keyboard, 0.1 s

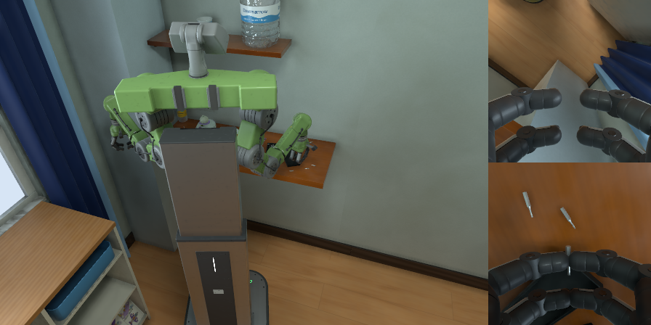R 235 1127 1470, 2 99 13, -60 12 -79, 0, tips 18 -7 130, 18 7 130, -18 6 130, -18 -6 130. L -647 1023 1484, 0 100 1, -95 0 -31, 14, tips 18 15 131, 18 -14 130, -18 -14 130, -18 15 130. Base. Camera 2093, -3 61 79, 100 4 0

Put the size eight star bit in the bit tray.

R> a12 w12 i2 e6 j1
